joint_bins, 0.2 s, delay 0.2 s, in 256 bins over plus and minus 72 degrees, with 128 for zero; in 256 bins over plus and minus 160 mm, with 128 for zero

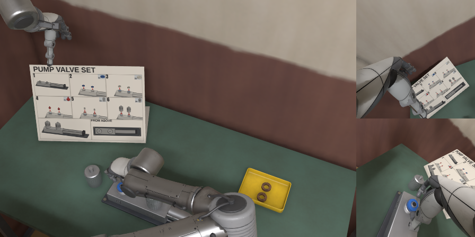R joints 56 82 -80 133 68 -30 5, 495 -234 77, 1 2 -100, 43 90 2, 28, tips 15 20 122, 17 81 124, 7 47 76, -11 44 68. L joints 112 33 -68 62 -102 88 -127, 695 -45 480, 0 0 -100, -100 0 0, 104, tips 9 10 133, 25 -112 135, 6 -113 135, -11 -113 131. Torso joints 732. Camera -149 -529 1227, 64 10 -76, 15 -99 -1

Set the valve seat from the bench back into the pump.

131 130 129 129 133 127 127 72 128 128 128 128 128 128 128 128 128 128 128 128 128 128 128 128 128 128 128 255 128 128 128 128 128 128 128 128 128 128 128 128 128
